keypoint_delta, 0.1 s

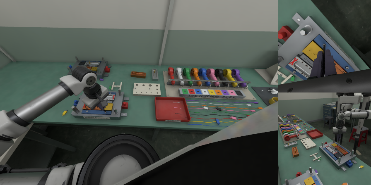R -199 483 276, 0 100 0, -54 0 -84, 4. Base. Head -22 52. Camera 591, 0 79 62, 100 0 0

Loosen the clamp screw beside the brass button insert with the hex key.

R501503500496501496501501504 B500500500
